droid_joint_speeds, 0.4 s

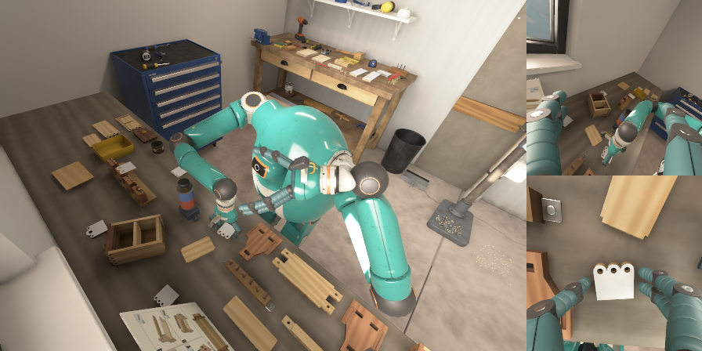R joints 81 27 -71 112 -107 95 -12, 329 18 861, 0 -2 -100, 36 -93 1, 66, tips 0 -42 145, 12 41 147, -12 42 147. L joints 48 69 30 137 -78 76 -47, 352 185 1293, 61 -74 -29, -66 -68 33, 126, tips 0 75 145, 12 -74 147, -12 -74 147. Torso joints 469. Base. Camera 593 483 1673, -48 -54 -69, -80 60 9

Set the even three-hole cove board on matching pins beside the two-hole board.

[-0.01, 0.00, -0.02, -0.01, -0.02, -0.02, -0.01, 0.47, 0.000, -0.002, 0.002, 0.000, 0.000, 0.000, 0.000, 0.000, 0.000, 0.00, 0.00, 0.00, 0.00, 0.00, 0.00, 0.00, 0.00, 0.000, 0.000, 0.000, 0.000, 0.000, 0.000, 0.000, 0.000, 0.000, 0.000, 0.000, 0.000, 0.000]
